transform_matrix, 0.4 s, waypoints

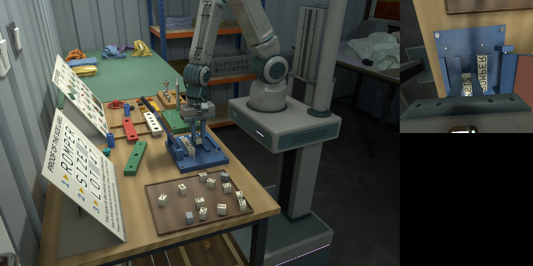R 401 91 61, 0 1 -100, 100 -5 0, 21. Base. Camera 760 981 569, -34 -82 -46, -92 39 -1
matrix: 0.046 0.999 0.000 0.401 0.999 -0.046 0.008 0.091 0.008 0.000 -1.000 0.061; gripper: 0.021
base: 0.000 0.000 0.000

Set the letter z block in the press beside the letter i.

matrix: 0.057 0.998 0.001 0.401 0.998 -0.057 0.008 0.088 0.008 0.000 -1.000 0.056; gripper: 0.000
